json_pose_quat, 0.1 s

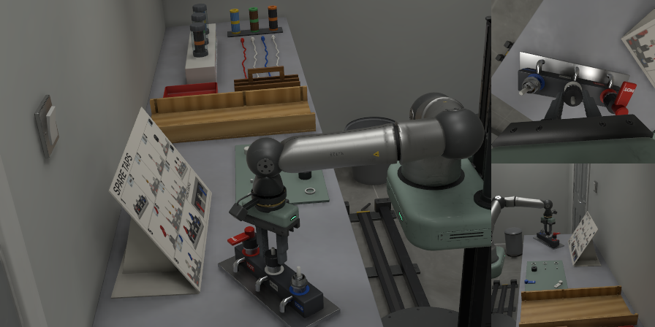R 462 358 891, 0 0 -100, 76 -65 0, 36. Base. Camera 488 1516 1710, 1 -89 -46, -100 3 -8
{"arm": {"position": [0.462, 0.358, 0.891], "rotation": [0.001, -0.909, -0.417, -0.001], "gripper": 0.036}, "base": [0.000, 0.000, 0.000]}

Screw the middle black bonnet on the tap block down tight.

{"arm": {"rotation": [0.000, -0.914, -0.407, -0.001], "gripper": 0.000}}
